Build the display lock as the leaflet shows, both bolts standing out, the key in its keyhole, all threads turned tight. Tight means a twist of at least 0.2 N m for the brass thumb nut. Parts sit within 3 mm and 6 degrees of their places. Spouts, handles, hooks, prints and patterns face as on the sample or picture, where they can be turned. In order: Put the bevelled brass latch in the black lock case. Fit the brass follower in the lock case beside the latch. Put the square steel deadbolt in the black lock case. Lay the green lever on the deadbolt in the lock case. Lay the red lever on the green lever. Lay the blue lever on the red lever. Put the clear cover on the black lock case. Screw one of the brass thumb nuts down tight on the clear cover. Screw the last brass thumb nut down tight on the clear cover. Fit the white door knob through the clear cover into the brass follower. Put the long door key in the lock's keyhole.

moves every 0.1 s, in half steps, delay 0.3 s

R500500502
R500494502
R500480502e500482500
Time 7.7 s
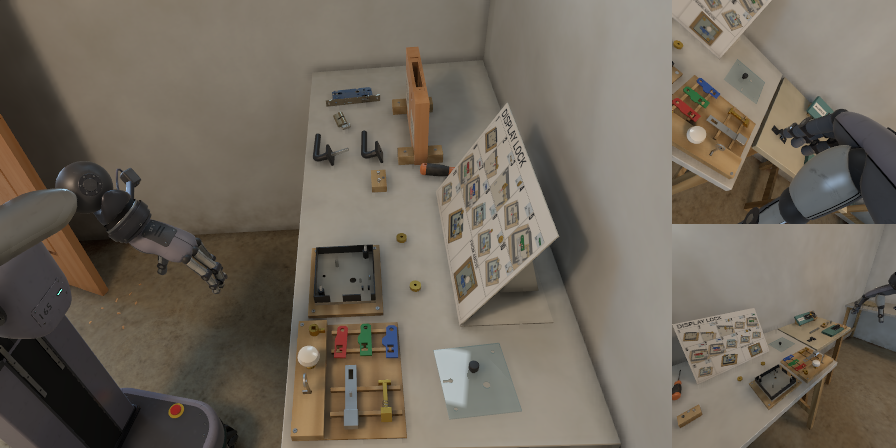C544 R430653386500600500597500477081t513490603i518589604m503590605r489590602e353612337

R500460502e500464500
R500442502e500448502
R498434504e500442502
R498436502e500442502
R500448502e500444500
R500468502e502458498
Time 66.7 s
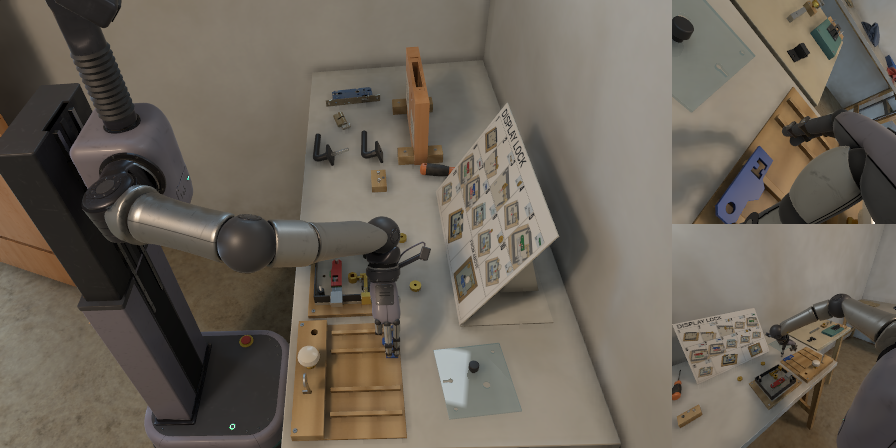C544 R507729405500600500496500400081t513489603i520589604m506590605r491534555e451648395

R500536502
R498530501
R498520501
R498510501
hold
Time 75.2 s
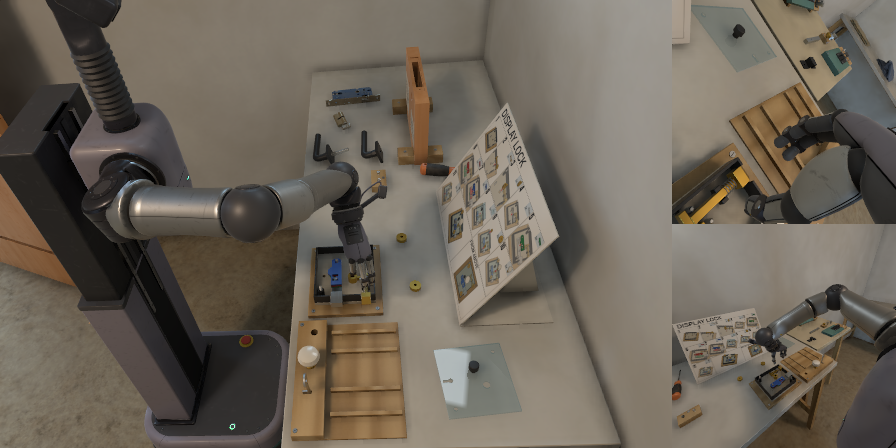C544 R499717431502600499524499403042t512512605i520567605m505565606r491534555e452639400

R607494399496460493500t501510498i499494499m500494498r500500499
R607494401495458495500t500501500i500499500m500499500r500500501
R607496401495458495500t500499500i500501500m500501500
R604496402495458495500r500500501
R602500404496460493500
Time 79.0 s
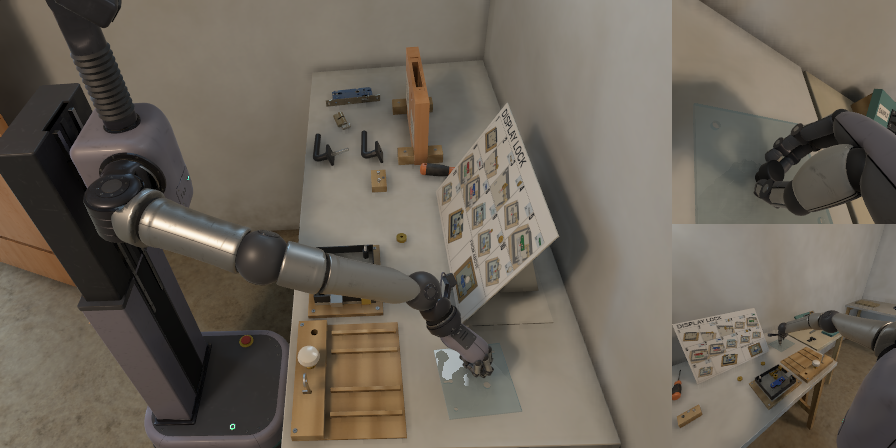C544 R545736388510599498575491434015t512524605i520551605m505552605r491534555e454663401

Ri499492498m500493498r500500498
Rt501514496i498492498r500500498
Rm499492497r500500498
Rt501515495r500500498
Rr500500498
Rt502516494i499492497r500501498
R498494501r500501498
R498480501
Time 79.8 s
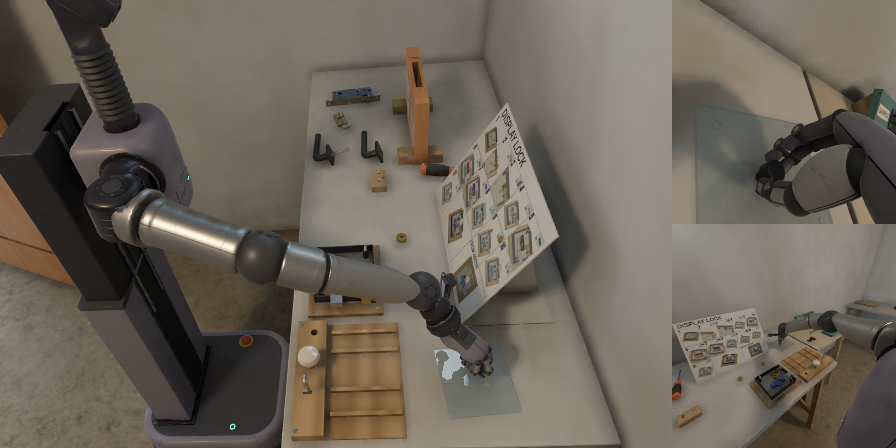C544 R545736388510599498575491434013t512527604i520551605m505552605r491534550e454663401

R498458501
R493428504r500501499
R484406508e480432454
R460404521
R434418533
R406444547
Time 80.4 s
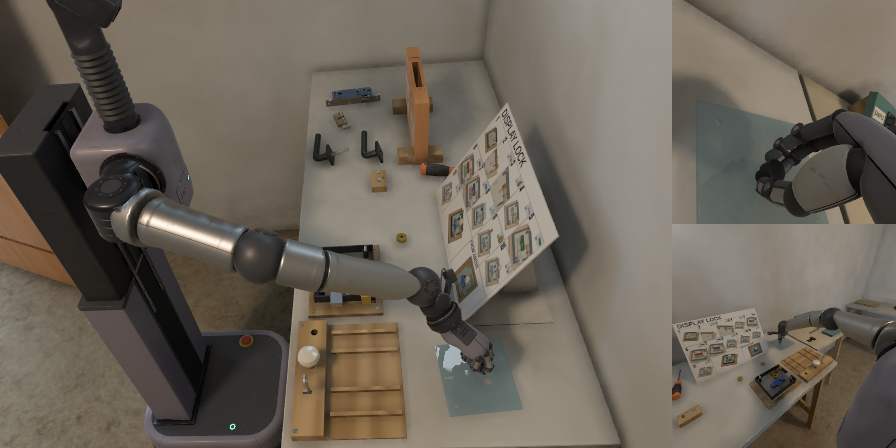C544 R545730388510599498575491434012t513527604i520551605m505552605r491535548e453656397

R387466557500502500500
R376482562
R373488564e447468446
R371490565500502500500
R371490565
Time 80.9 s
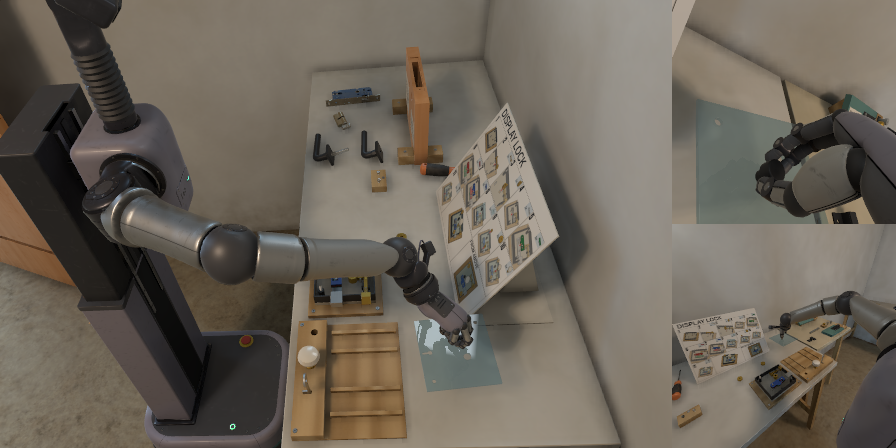C544 R530717396510599498574491434012t513527604i520551605m505552605r491536548e444642384

R371490565500504502500
R371490565
R371492565e478492482
R374492570500502502500e488496491
R385490581
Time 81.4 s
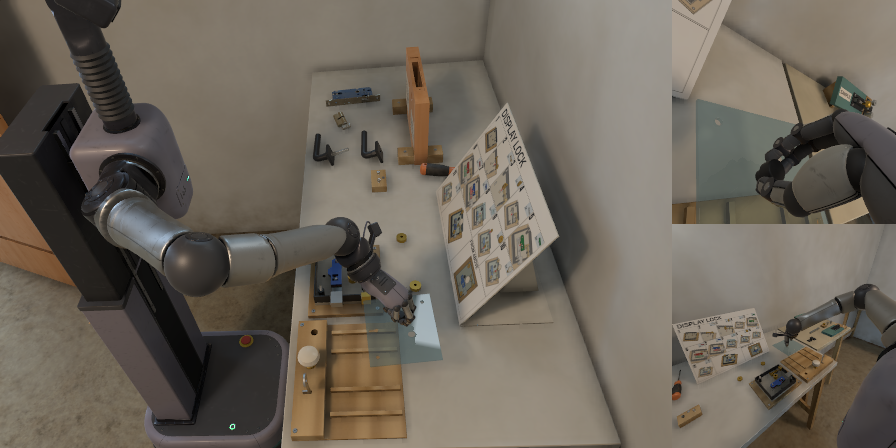C544 R506715408511599497573490433012t513527604i520551605m505552605r491536548e436638377

R402486597500504500500
R431484615498504500500
R460482628498506500500
R489482635496506501500e585494616
R508486634t501515495i498491497r500501499
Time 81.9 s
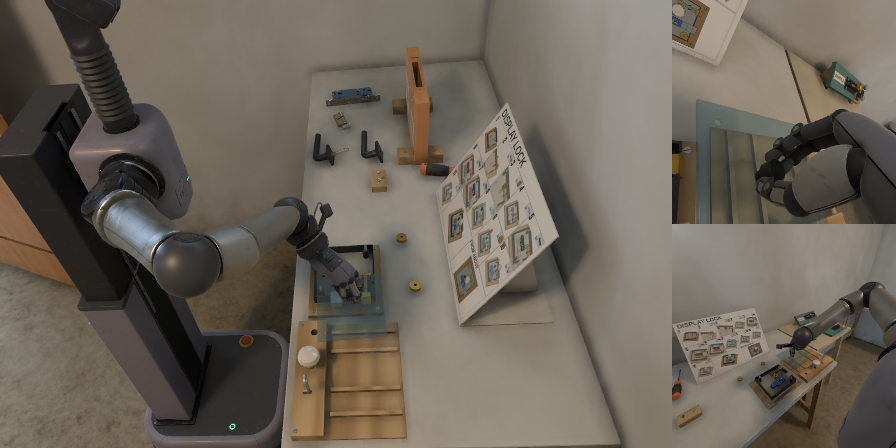C544 R483713423511599497572490432012t513527604i520551605m505552605r491536548e438636380

R514504619498504500500
R514526596
R509542564
R506546536
R502534515
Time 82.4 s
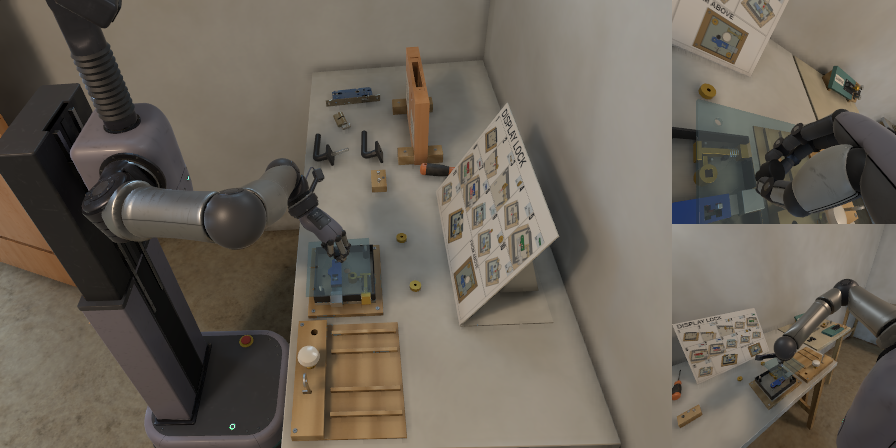C544 R482711447511599495570489429012t513527604i520551605m505552605r491537547e453636402

hold
hold
R498500501
hold
hold
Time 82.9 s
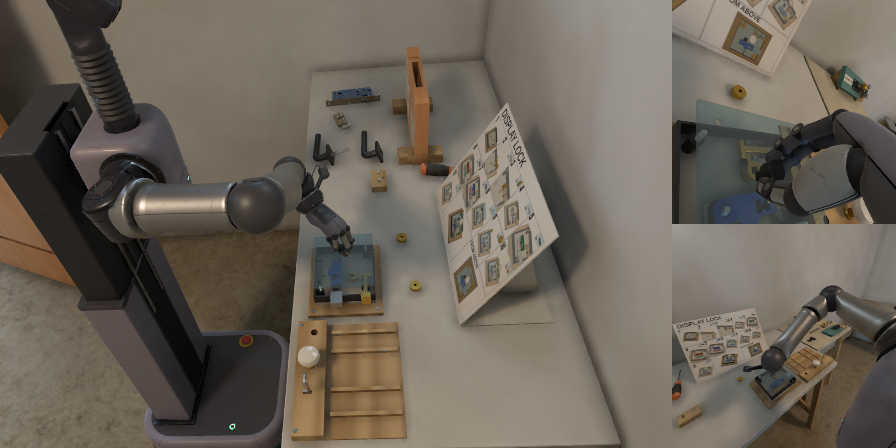C544 R483718454511599495570489429012t513527604i520551605m505552605r491537547e456640408

R499508504495500503500
R501514506492500506500
R501514506
R501508504
hold
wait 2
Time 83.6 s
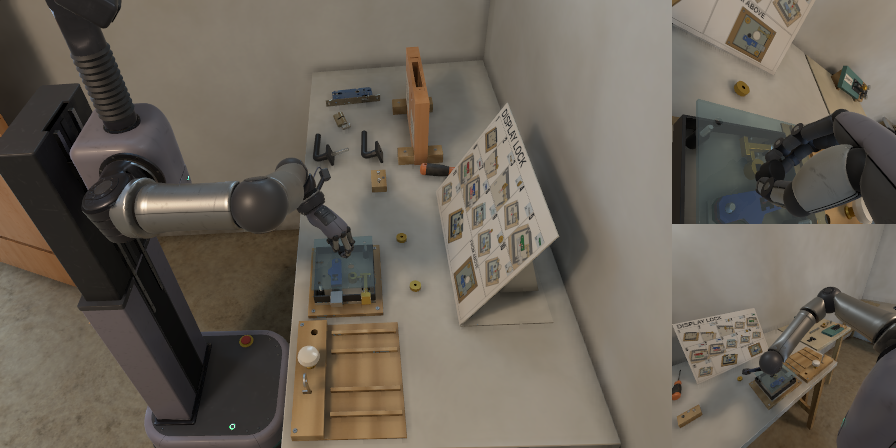C544 R483720454508599492570489429012t513527604i520551605m505552605r491537547e456642410

R500500500500500502500
R502502500
R500506500
R500512500t500515495
R498518501
R498524501
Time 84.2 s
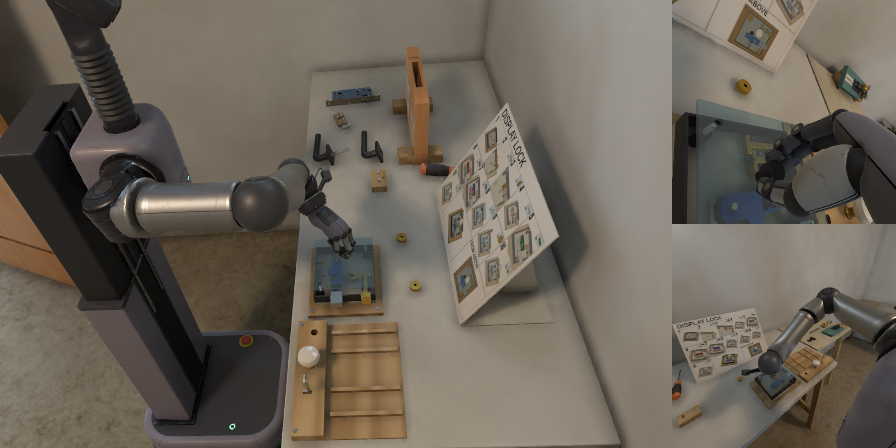C544 R484721454507599492570489429012t513527604i520551605m505552605r491537547e457642410

R498522501
R498518500
hold
hold
hold
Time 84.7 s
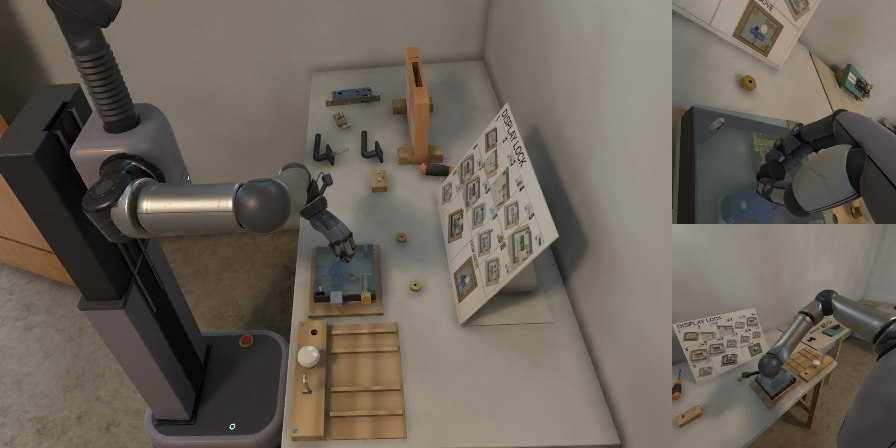C544 R484724454508599492570489430012t512526604i520551605m505551604r491537547e457644411

R498498500
R498486500
R498474500
R498466500
R498470500
R498482501
